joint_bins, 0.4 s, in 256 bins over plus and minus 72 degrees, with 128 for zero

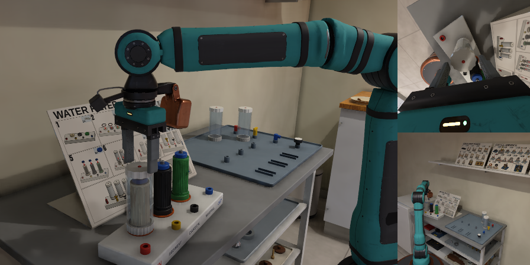R joints -44 -1 95 0 86 142, 487 406 195, 0 0 -100, 99 -14 0, 68. Camera 10 891 461, 54 -79 -28, -82 -57 4

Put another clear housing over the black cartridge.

143 124 128 128 133 104 174
